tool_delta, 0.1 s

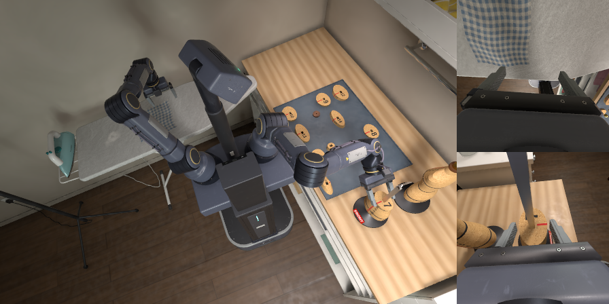R 411 1079 295, 26 64 -72, -94 0 -34, 68. L -512 958 829, 0 100 0, 95 0 32, 110. Base. Camera 1260, -17 87 46, 98 19 0

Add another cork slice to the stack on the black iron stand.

R477494470500500500506 L500500500 B500500500
